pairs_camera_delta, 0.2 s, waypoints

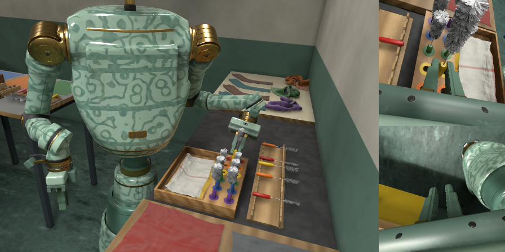R -380 236 856, -3 95 31, -19 -31 93, 15. L 167 95 1022, -38 87 -30, -91 -31 26, 13. Base. Camera 646, 5 -90 -43

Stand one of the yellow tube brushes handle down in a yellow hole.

R: position x=+0 y=+0 z=+0 | L: position x=-25 y=+0 z=+5 rotation rx=-6.9 ry=+5.8 rz=+0.0 grip=-4 | base forward=+0 left=+0 turn_left=+0.0
